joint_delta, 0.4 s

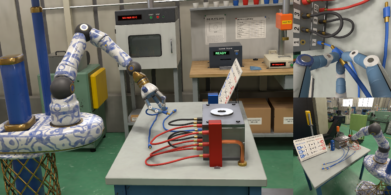R joints -77 44 -70 127 38 14 -158, 522 34 980, 51 -36 -78, -65 44 -62, 9, tips 0 -15 142, 9 2 143, -12 3 144. Torso joints 566. Base. Camera 535 -1761 1525, -4 97 -26, 100 3 -6

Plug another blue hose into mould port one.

R648317628504342444391498t500506497i478495486m524493485 B500500500
